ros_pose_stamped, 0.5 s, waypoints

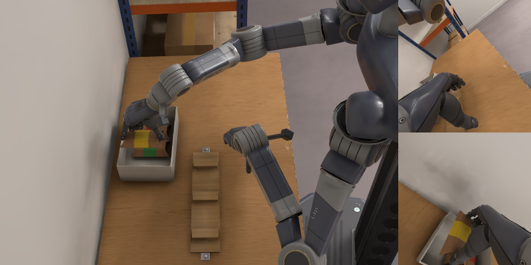R 637 92 903, 1 -1 -100, 99 14 1, 70, tips 14 -11 123, 15 102 125, 6 45 63, -10 42 57, -22 41 51. L 345 70 845, 0 0 -100, -37 93 0, 84, tips 15 3 124, 21 -96 125, 4 -96 125, -13 -97 121, -27 -96 106. Base. Camera 249 951 1993, 16 -63 -76, -98 -19 -5
right_pose: {position: {x: 0.6374, y: 0.0916, z: 0.9030}, orientation: {x: 0.656, y: 0.755, z: 0.002, w: 0.006}}
right_gripper: {position: 0.0696}
right_thumb: {thumb_x: 0.0144, thumb_y: -0.0114, thumb_z: 0.1232}
right_index: {index_x: 0.0151, index_y: 0.1018, index_z: 0.1250}
right_middle: {middle_x: 0.0063, middle_y: 0.0446, middle_z: 0.0630}
right_ring: {ring_x: -0.0105, ring_y: 0.0421, ring_z: 0.0567}
right_little: {little_x: -0.0218, little_y: 0.0412, little_z: 0.0514}
left_pose: {position: {x: 0.3453, y: 0.0697, z: 0.8451}, orientation: {x: -0.186, y: 0.983, z: 0.000, w: 0.001}}
left_gripper: {position: 0.0841}
left_thumb: {thumb_x: 0.0150, thumb_y: 0.0027, thumb_z: 0.1242}
left_index: {index_x: 0.0207, index_y: -0.0962, index_z: 0.1253}
left_middle: {middle_x: 0.0036, middle_y: -0.0965, middle_z: 0.1252}
left_ring: {ring_x: -0.0129, ring_y: -0.0965, ring_z: 0.1214}
left_little: {little_x: -0.0272, little_y: -0.0962, little_z: 0.1064}
base: {forward: 0.0000, left: 0.0000, turn_left: 0.000}

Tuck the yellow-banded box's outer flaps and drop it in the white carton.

right_pose: {position: {x: 0.6377, y: 0.0917, z: 0.9027}, orientation: {x: 0.656, y: 0.755, z: 0.001, w: 0.006}}
right_gripper: {position: 0.0496}
right_thumb: {thumb_x: 0.0154, thumb_y: 0.0036, thumb_z: 0.1261}
right_index: {index_x: 0.0151, index_y: 0.0908, index_z: 0.1270}
right_middle: {middle_x: 0.0063, middle_y: 0.0436, middle_z: 0.0710}
right_ring: {ring_x: -0.0105, ring_y: 0.0411, ring_z: 0.0637}
right_little: {little_x: -0.0208, little_y: 0.0392, little_z: 0.0574}
left_pose: {position: {x: 0.3459, y: 0.0691, z: 0.8448}, orientation: {x: -0.186, y: 0.983, z: 0.000, w: 0.001}}
left_gripper: {position: 0.0836}
left_thumb: {thumb_x: 0.0148, thumb_y: 0.0027, thumb_z: 0.1241}
left_index: {index_x: 0.0207, index_y: -0.0970, index_z: 0.1253}
left_middle: {middle_x: 0.0037, middle_y: -0.0958, middle_z: 0.1252}
left_ring: {ring_x: -0.0128, ring_y: -0.0959, ring_z: 0.1213}
left_little: {little_x: -0.0274, little_y: -0.0978, little_z: 0.1063}
base: {forward: -0.0004, left: -0.0004, turn_left: 0.000}
